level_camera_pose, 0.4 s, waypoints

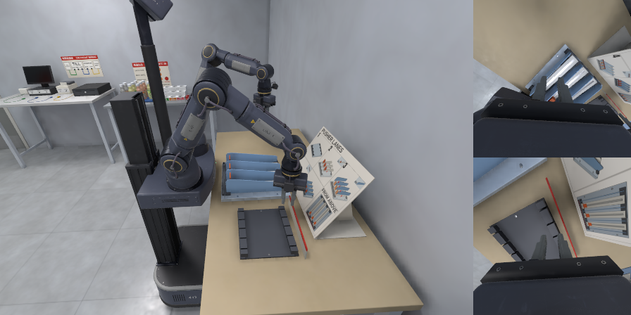R 170 566 639, -1 100 0, 95 0 -31, 22. L 125 411 1103, 0 100 0, 65 0 -76, 22. Base. Camera 1500, -2 50 86, 100 4 0
R542641410499600500595500469022 L531603526500600500565500424022 B500500500

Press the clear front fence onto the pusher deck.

R550642399500600500600500500022
